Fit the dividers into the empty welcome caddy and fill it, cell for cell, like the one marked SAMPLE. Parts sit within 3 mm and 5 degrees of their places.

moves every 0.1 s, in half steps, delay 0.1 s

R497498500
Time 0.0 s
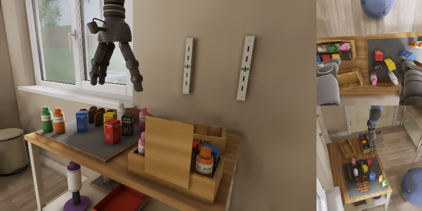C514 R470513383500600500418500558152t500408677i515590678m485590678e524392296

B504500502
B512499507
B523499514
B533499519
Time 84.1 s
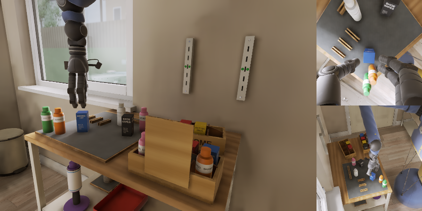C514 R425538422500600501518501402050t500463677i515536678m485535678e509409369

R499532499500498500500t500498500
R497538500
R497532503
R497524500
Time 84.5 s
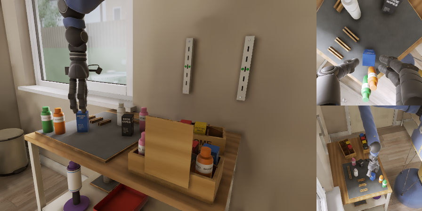C514 R425545422500600501519501402054t500461677i515538678m485538678e509415371

R497516497
R497508497
R497504500
R497502500
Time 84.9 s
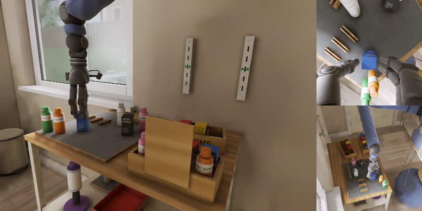C514 R425548422500600501519501402054t500461677i515538678m485538678e509417371

hold
hold
hold
Rt500505500i500494500m500495500
hold
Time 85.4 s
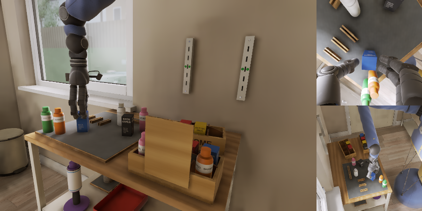C514 R425549422500600501519501402054t500461677i515537678m485538678e509417371

Rt500505500i500494500m500495500
Rt500505500i500494500m500495500
Rt500505500i500494500m500495500
Rt500505500i500494500m500495500
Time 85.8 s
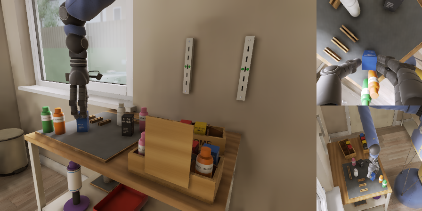C514 R425549422500600501519501402039t500468677i515529678m485530678e509417371

Rt500501500i500499500m500495500
Rt500502499i500498499m500499499
Rt500505498i500496498m500497499
Rt500508498i500494499m500496499
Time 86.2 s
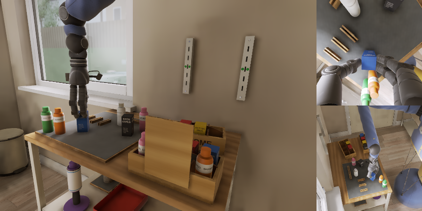C514 R425549422500600501519501402037t500469677i515528678m485529678e509417371

R499486499i500495499e496488498
R499464499m500496499
R497440500i500494498
R497420500499502499500
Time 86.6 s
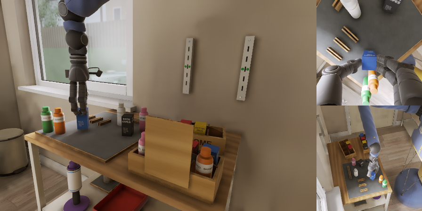C514 R425542422500600501519501402036t500470677i515528678m485529678e509412370

R506408500499506499500
R523408498499510501500
R548424493499512501500e539458449
R575450489500512500500e548470443
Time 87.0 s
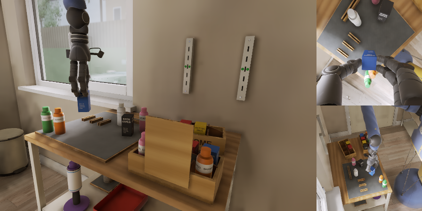C514 R431523421500600501512501401036t500470677i515528678m485529678e513401361

R591470488500514500500e555484439
R595484487499516499500e559500441
R597494485499516499500e558508442
R595498487499516499500e557510440
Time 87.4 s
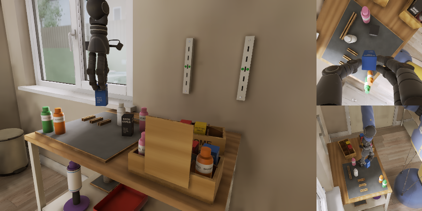C514 R452520418500600500501500400036t500470677i515528678m485529678e526399347

R595498487500516500500e552510439
R597498485501516499500e549510439
R598496487500516497500e547510442
R598496487499516499500e542510443
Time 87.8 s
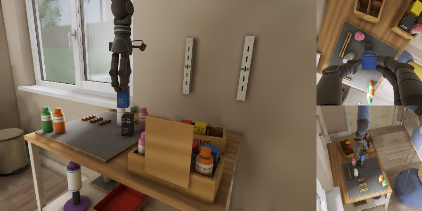C514 R474520415500600501489501401036t500470677i515528678m485529678e537401333

R598498487499516499500e539510443
R598496487500516497500e537510443
R598498487500516497500e534512446
R598498487501514499500e531514448
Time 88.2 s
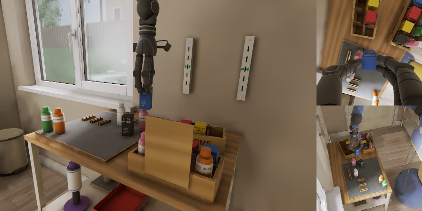C514 R497520412500600500477500403036t500470677i515528678m485529678e545403320

R589502486501512499500e526514455
R577510488500510497500
R554518493499506499500
R530522496
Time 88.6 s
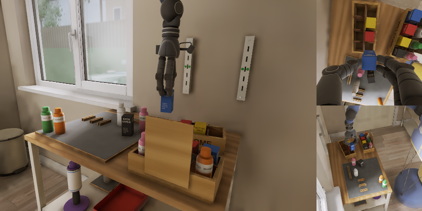C514 R514522409500600500470500405036t500470677i515528678m485529678e550406312

R511518497500502497500
R503512497
R499506499
R499504499
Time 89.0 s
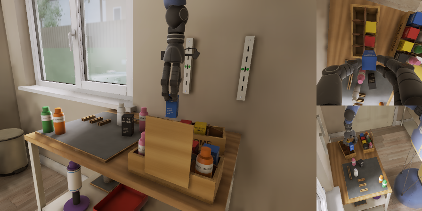C514 R516526409501600500469500405036t500470677i515528678m485529678e551408312

R497502500
R497500500
hold
hold
hold
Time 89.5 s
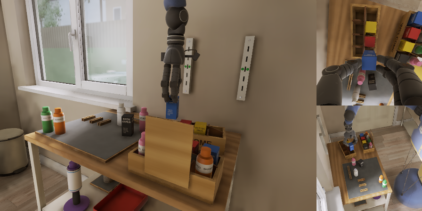C514 R516527409501600500469500405036t500470677i515528678m485529678e551408312

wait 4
R496514498501502501500
R496534498503504503500
R497554500e507534507
R497562500500502500500e504532513
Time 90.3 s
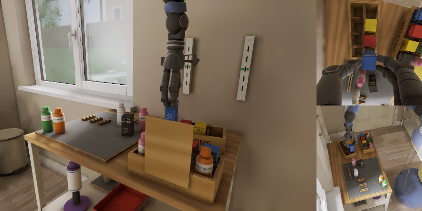C514 R516532409499600501467501406036t500470677i515528678m485529678e552411312

R496560498
R497550497
R499538499
R499524499
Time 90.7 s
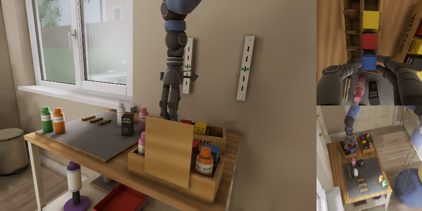C514 R516546409499600501466500406036t500470677i515528678m485529678e553419316

R496514498
R496508498
R497502500
R497500500
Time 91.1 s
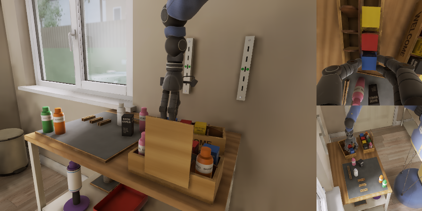C514 R516549409499600501467501406036t500470677i515528678m485529678e553420316

hold
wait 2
Rt500503499i500497499m500498499
Rt500499500i500499500m500499500
Rt500498500i500501500m500502500
